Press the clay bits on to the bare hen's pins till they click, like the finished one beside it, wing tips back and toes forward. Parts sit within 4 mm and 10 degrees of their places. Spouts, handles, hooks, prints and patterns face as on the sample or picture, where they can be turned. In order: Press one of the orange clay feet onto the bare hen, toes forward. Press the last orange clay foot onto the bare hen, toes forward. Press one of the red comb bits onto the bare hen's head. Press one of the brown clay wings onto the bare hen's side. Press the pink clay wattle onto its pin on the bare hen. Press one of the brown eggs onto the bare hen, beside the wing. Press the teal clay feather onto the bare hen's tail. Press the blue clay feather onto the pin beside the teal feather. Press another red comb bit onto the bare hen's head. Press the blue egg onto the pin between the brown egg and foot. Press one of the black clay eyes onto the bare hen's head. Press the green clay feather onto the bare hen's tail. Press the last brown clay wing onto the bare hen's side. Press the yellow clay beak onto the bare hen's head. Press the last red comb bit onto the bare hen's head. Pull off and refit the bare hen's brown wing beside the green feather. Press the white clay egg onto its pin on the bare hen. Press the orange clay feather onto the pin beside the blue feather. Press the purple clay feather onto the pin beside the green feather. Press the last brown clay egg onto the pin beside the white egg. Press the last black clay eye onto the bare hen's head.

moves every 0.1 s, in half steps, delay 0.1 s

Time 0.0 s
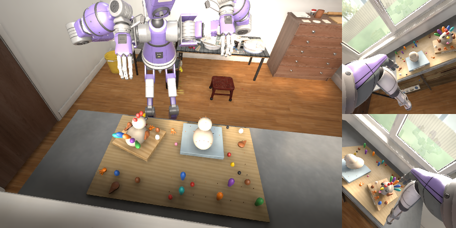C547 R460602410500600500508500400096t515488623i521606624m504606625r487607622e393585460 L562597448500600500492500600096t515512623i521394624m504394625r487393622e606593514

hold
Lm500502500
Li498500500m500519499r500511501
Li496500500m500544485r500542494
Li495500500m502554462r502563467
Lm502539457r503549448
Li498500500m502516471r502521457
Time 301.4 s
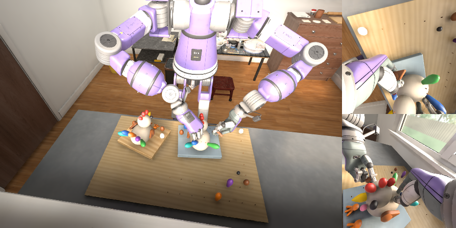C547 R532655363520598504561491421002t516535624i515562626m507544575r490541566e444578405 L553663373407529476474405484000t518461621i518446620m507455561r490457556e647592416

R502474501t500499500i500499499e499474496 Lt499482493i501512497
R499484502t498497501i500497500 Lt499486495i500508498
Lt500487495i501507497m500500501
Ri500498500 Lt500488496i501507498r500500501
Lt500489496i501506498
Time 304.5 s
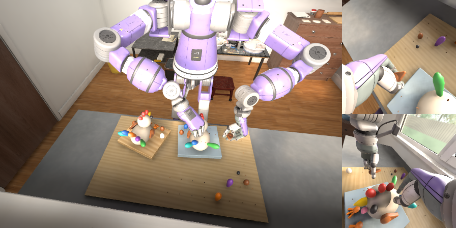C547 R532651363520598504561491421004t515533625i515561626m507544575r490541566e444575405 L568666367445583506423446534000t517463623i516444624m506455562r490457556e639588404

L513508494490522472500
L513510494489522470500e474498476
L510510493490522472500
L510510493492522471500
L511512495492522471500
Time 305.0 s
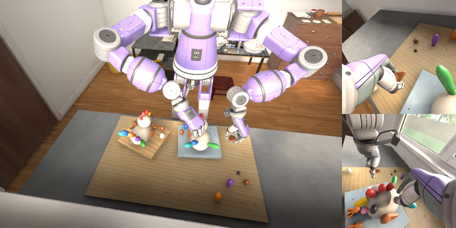C547 R532651363520598504561491421004t515533625i515561626m507544575r490541566e444574405 L572669366469595506421470554000t517463622i516444624m506455562r490457556e633588399

L509514495489522470500
L507514496489522470500
L507516496492522471500
L506518498493520477500
L506520498495512485500
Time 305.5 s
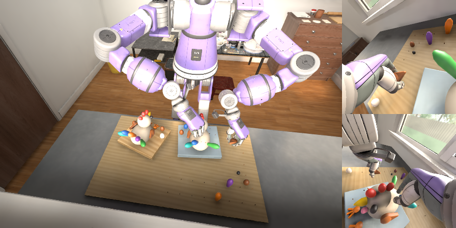C547 R532651363520598504561491421004t515533625i515561626m507544575r490541566e444574405 L575672364495600502429495570000t517463622i516444624m506455562r490457556e627591394

L504520499496506493500
L502522499
L500520500
L500516500
L500510500
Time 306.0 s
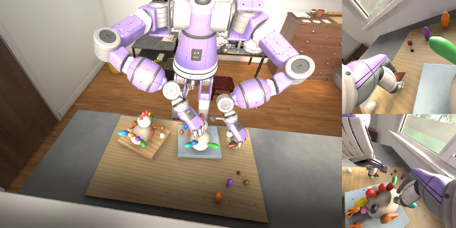C547 R532651363520598504561491421004t515533625i515561626m507544575r490541566e444574405 L576678364500600500432500573000t517463622i516444624m506455562r490457556e624594394

hold
hold
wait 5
Lt500494498i501504498
Lt499500500i500501500
Lt500501500i500499500
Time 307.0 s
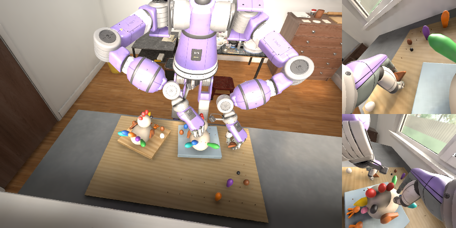C547 R532651363520598504561491421004t515533625i515561626m507544575r490541566e444575405 L576678364500600500432500573000t517464623i516444623m506455562r490457556e624594394

Lt500501500i499498500
Lt500501500i499498500
Lt501502500i500497500
Lt500511501i500490501m500502503r500502504
Lt499519501i499485502m500501504r500503506
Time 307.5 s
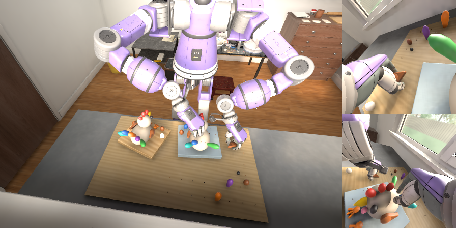C547 R532651363520598504561491421004t515533625i515561626m507544575r490541566e444574405 L576678364500600500432500573003t517466623i516441624m506455563r490457556e624594394

Lt498520501i499485502m500501508r500503507
L500500500t498511500i499487501m500501507r500501506
Lt499501500i499488500m500500506
Lt500497500i499491500
Lr500500501
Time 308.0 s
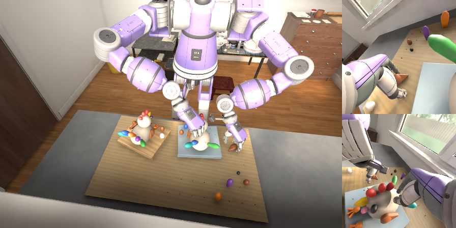C547 R532651363520598504561491421004t515533625i515561626m507544575r490541566e444575405 L576678364500600500432500573031t515486624i515423625m506457572r490460565e624594394

Lt500498500m500500501
Li500499500
hold
Li500500501
Li500501501
Li500502500
hold
Li501503500
hold
Li501504500
hold
Li500504500
Li500505500
hold
L498502501502500499500
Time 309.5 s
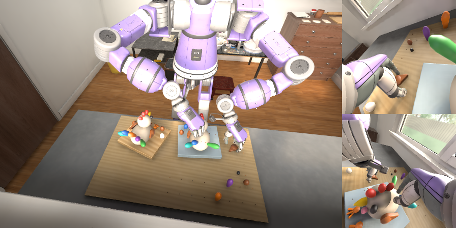C547 R532651363520598504561491421004t515533625i515561626m507544575r490541566e444575405 L576678364500600500432500573028t515483624i515422626m506457574r490460566e624594394

Li501505499e496494495
hold
hold
hold
L505500503500510500500
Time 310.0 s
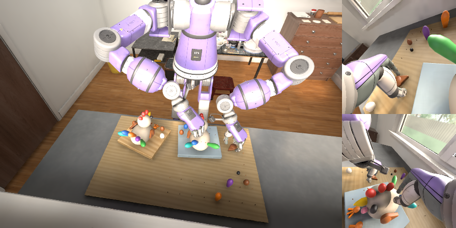C547 R532651363520598504561491421004t515533625i515561626m507544575r490541566e444574405 L576678364500600500432500573026t515483624i515426625m506457574r490460566e623594393

L511500503498520501500i500501500
L515498502498524501500
L513498500498522501500i499498500
hold
Li500498500
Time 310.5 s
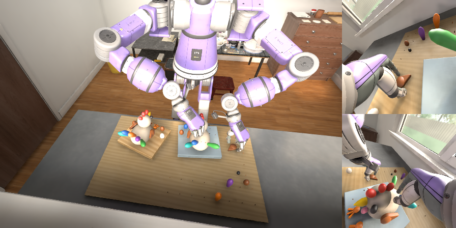C547 R532651363520598504561491421004t515533625i515561626m507544575r490541566e444574405 L579678364500600499444501583026t515483624i515426625m506457574r490460566e628592396

hold
hold
L500502500500498500500t500495500i500504500
L499504502500494500500
hold
Lt500496500i500503500
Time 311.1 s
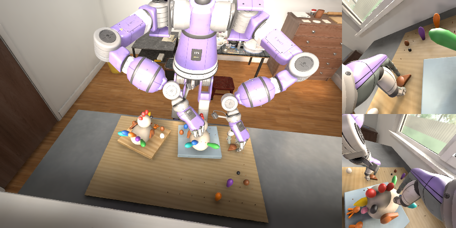C547 R532651363520598504561491421004t515533625i515561626m507544575r490541566e444574405 L578678364500600499442501582022t515479624i515428625m506457574r490460566e628592396

Li500503500
Li500503500
Lt501496500i500503500
Li500504500
Lt501495500
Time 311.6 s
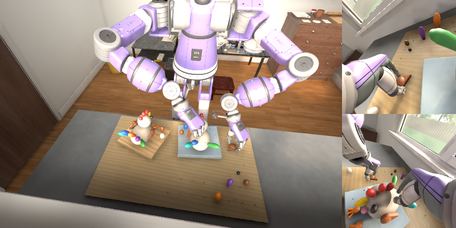C547 R532651363520598504561491421004t515533625i515561626m507544575r490541566e444574405 L578678365500600499442501582018t515478624i515431625m506457574r490460566e628592396

Li500504500
Rt500501500i500498500 Lt501498500i500501500
R502496499t500506498i501493498m500500499r500500499 L501494498t501494499i501504499m500500499r500500499
R502494499t500503500i500498500r500499500 L502486499t501490498i501508498m500500497r500500497
Rt500501500 L498476501500498500500
R500498500 L494472502501496504500t500491498i500508498m500500497r500500497e505484496
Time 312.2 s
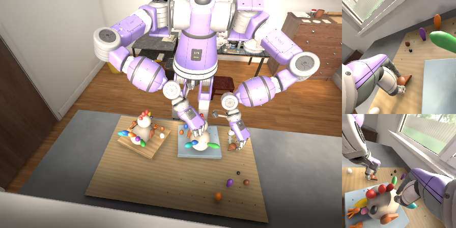C547 R532650363520598504561491421000t515537624i516557625m507544574r490540566e444574405 L578676364500600499442501581015t515475624i516433625m507456572r490460564e628592396

L490476503504490513500i501509498m500500497r500500497e513482502
L491482505507482523500m500500497e522486510
Rr500501500 L491484505510478528500m500500497r500500497e526488517
L492488507511478530500e527490519
L490488507509478531500m500500497r500499497
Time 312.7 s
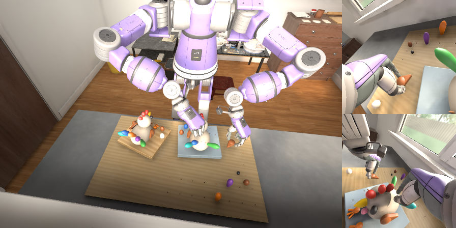C547 R532650363520598504561491421000t515536624i516558626m507544574r490540566e444574405 L576671366484599503433486573015t515475624i515433625m507456567r490460559e632588397

L488490508508480529500
L487490506508480529500m500500497
L490490507510480528500m500499498r500499499
L488492508511478530500
L488492508509478531500
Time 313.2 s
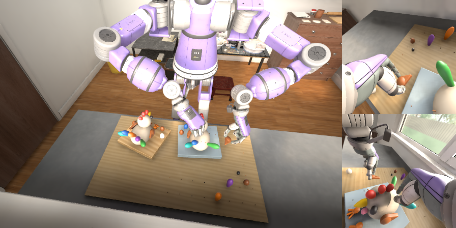C547 R532650363520598504561491421000t515536624i516558626m507544574r490541566e444574405 L572668368458591506427462558015t515475624i515433625m507456563r490458557e638587402

L488492508508478529500m500499499r500499499
L486492510508478529500
L486494508508480529500
L486494508509480531500
L486496510511480530500e516494518
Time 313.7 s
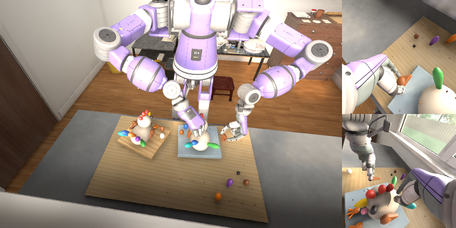C547 R532650363520598504561491421000t515536624i516558626m507544574r490541566e444574405 L567666370435576502431440540016t515475624i515433625m507455562r490457555e643586408

L486494508510478528500e515494516
L484496509508478529500e513498517
L484496509508478529500
L484496509509480531500
L484496509509480531500
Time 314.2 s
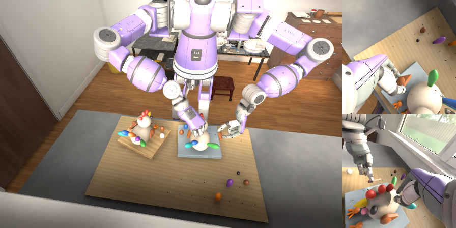C547 R532650363520598504561491421000t515536624i516558626m507544574r490541566e444574405 L562664372418557493443421522016t515475624i515433625m507455562r490457555e646586413

L484498509510478528500
L483498507510478528500
L481500506508480529500
L483502505508482527500
L480504504506486521500
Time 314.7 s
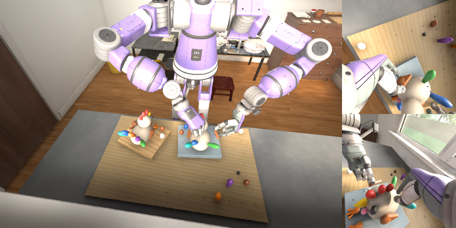C547 R532650363520598504561491421000t515536624i516558626m507544574r490541566e444574405 L557662373408535481463407506016t515475624i515433625m507455562r490457555e649588417

L480504502504490513500
L485502500
hold
hold
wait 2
R500502500 L495502506495498497500e502528522
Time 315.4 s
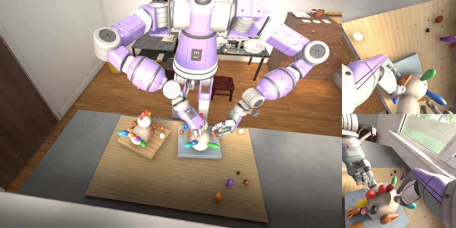C547 R532650363520598504561491421000t515536624i516558626m507544574r490541566e444574405 L554663373407528476470405502016t515475624i515433625m507455562r490457555e648590417

R500506500500498500500 L498502507490494495500e505548544
R500508500 L502504508493494496500
R502508499 L502500499496496499500e500520521
R500510500 L497502497e497516509
R500510500 L495504497e495516506
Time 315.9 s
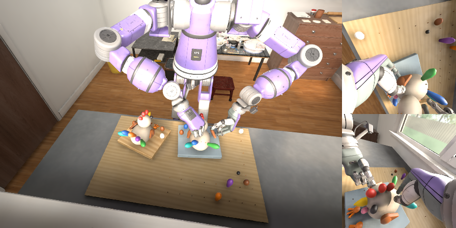C547 R532652363520598504561491421000t515536624i516558626m507544574r490541566e444574405 L554663374409529472468405505016t515475624i515433625m507455562r490457555e648597423

R500508500 L493502498e497512503
R500506500 L494502500e495512504
R500504500 L494502500e495512504
L494502500e495512504
hold
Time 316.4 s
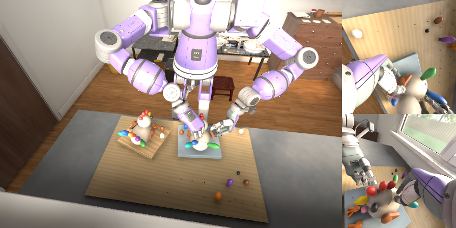C547 R532653363520598504561491422000t515536624i516558626m507544574r490541566e445576405 L552664373409529472468405505016t515475624i515433625m507455562r490457555e647601425

L498500499
hold
hold
Lt501488498i501513497m500501501r500500501
R500502500 L498500501t503476492i504524491m500501502r500500502e499508504
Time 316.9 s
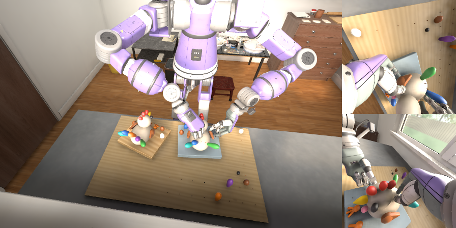C547 R532654363520598504561491421000t515536624i516558626m507544574r490541566e445576405 L552664373409529472468405505016t515475624i515433625m507455562r490457555e647602425

R500504500 Lt505463485i507536483
L498500501t505461483i507537481
Lt504464485i505533484m500500499r500500499
Lt503474490i505527488
Li505528487
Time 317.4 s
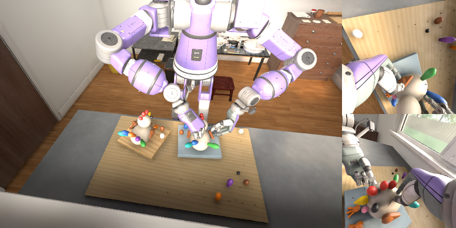C547 R533654363519598504561491422000t515536624i516558626m507544574r490541566e445577404 L553664374409529472468405505005t515468623i516439624m507456564r490457557e647602426

hold
Lt502479492i504523489m500500501r500500501
Lt502485495i503518493m500500502
R498500499 Lt501489497i502514495r500501502
Lt502491498i502511496m500500502r500501502
Lt500497499i500506498m500500503r500501502
R498500499 Lt501499500i500503499m500500503r500501503
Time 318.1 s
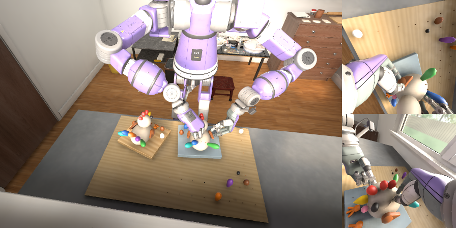C547 R532654363519598504561491421000t515536624i516558626m507544574r490541566e444577405 L553664373409529472468405505006t515469623i516439624m507456565r490458559e647602426

Lt501499500m500500503
Lm500500503r500500502
R499504498 L491500498502500501500r500500502
R499510498 L491500498511498503500e492512500
R498514501 L491500497513496502500e490516503
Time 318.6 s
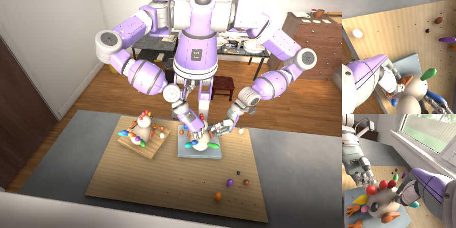C547 R532655363520598504561491421000t515536624i516558626m507544574r490541566e444577405 L553664373409529472468405504007t515470623i516438624m507456570r490459562e647602426

R498516501 L489502497
R500518500 L487504498
R500520500 L482506495
L477506492
L472506491
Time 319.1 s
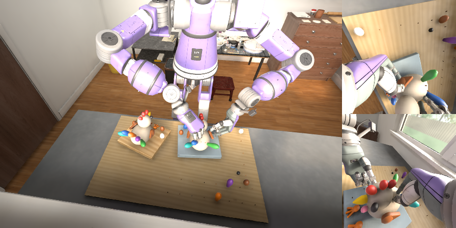C547 R532655363519598504561491421000t515536624i516558626m507544574r490541566e445577405 L552664373409530472469405499009t514471623i516439624m507456570r490459563e646604426

Rt500500501 L471506492t501495500
hold
hold
hold
R500508500t502498500i500502499 L487500498t501496500i500502500
R500494500t502492500i499506499 L502496501t500499500i500501500
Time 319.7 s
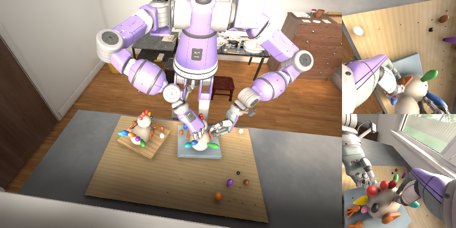C547 R532654363519598504561491421000t514536624i516558626m507544574r490541566e445576404 L552664373409530471469405499009t514472623i516439624m507456570r490459563e646605426

R499480498t502490501 L513494502499502498500t500501500i500500499
R498466499t501493500 L524494505498504494500t500502500i500499500
R496452501t500499500 L532494509495512485500t500503500i500497500
R498446501t499501500 L532494509493518477500t500509500i499489501m500500502r500500502
R498458499 L529496508492522473500t501510501i499487502
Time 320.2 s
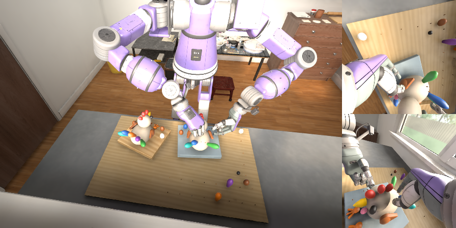C547 R532649363520598504561491421011t516528625i515564625m507544574r490541566e443572405 L556663374409533475465406501011t514473624i516438624m507456570r490459563e648600427

R498478499t499501500 L529498506492524471500m499500502r500501502
L529498508492524471500i500495501m499500502r500501502
L529496506492524471500i500498500
L529498508492522471500
L528498509491522469500i500499500m500500501
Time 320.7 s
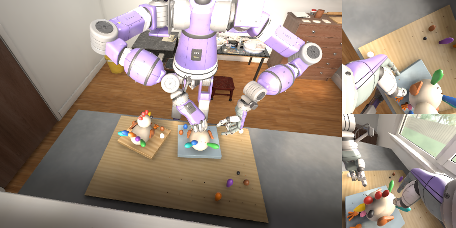C547 R531642363520598504561491421010t515529625i515564625m507544574r490541566e443568405 L564663377416554489445418517028t515483625i515424626m506456573r490460566e650596426

L528500510491522469500
L528500509492524471500
L528500509492524471500
L526500509492524471500
L526500509492522471500
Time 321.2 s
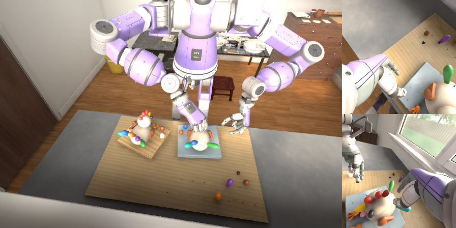C547 R531642363520598504561491421010t515529625i515564625m507544574r490541566e443568405 L572663380432573500431437536028t515483625i515423626m506456574r490460566e650594425

L526500509492524471500
L526500509492522471500e500494492
L526500509492522471500
L526502509492522471500
L526502511492524471500
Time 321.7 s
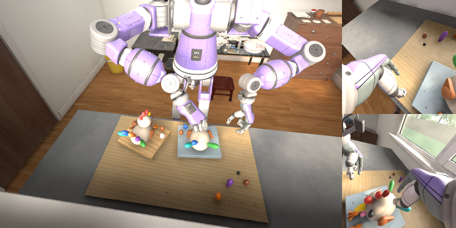C547 R531643363520598504561491421010t515529625i515564625m507544574r490541566e443568405 L579663382454588505427459555028t515483625i515423626m506456574r490460566e650593423

L526504511492524471500
L526504511492522471500
L524504512492522471500
R500500500 L524504512491524469500
L524508512492522471500
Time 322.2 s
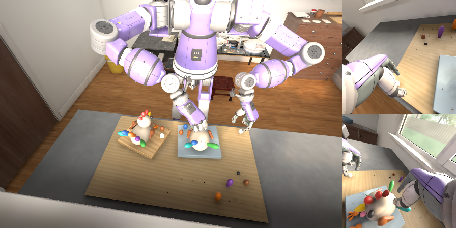C547 R531643363520598504561491421010t515529625i515564625m507544574r490541566e443568405 L587664385479598505433482571028t515483625i515423626m506456574r490460566e650595424

L524510510492522473500
L519512507494516479500
L514514506496510487500
L507510504498506494500
L502504501499502498500
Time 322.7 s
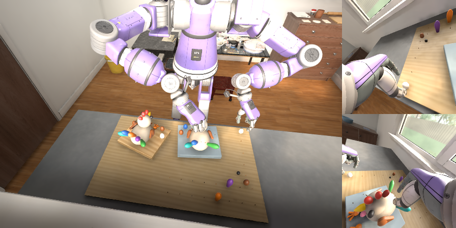C547 R531642363520598504561491421010t515529625i515564625m507544574r490541566e443568405 L593667387499600500443499582028t515483625i515423626m506456574r490460566e649597425

hold
hold
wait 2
R502500501
hold
hold
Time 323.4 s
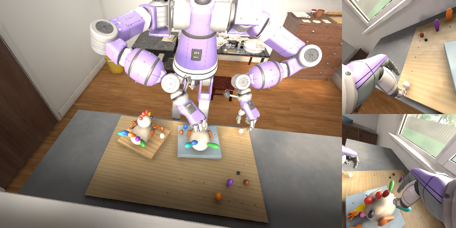C547 R532642363520598504561491421010t515529625i515564625m507544574r490541566e443568405 L593667387500600500444500583028t515483625i515423626m506456574r490460566e649597425

hold
L500516500t500494500i500506500
L501532502
L501540502t500495500i500506500
L501536502t500495500i500506500
L502524501t500495500i500506500
